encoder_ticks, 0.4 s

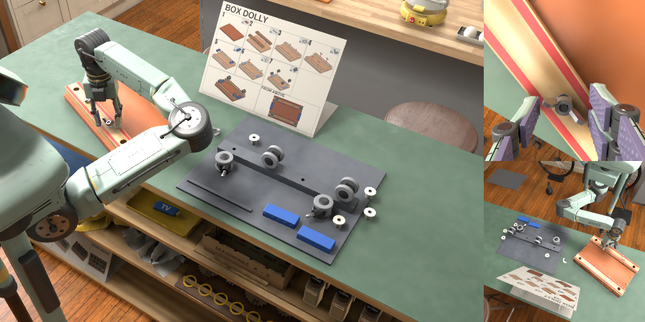R joints 26 103 -73 116 -70 99 50, 564 235 953, 0 0 -100, 69 -73 0, 46. Torso joints 618. Base. Camera -69 -778 1894, 56 45 -69, 65 -76 2
2340,3225,1218,3364,1250,3174,2621,46,618,0,0,2048

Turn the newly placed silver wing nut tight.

2338,3218,1223,3365,1245,3183,2006,46,618,0,0,2048
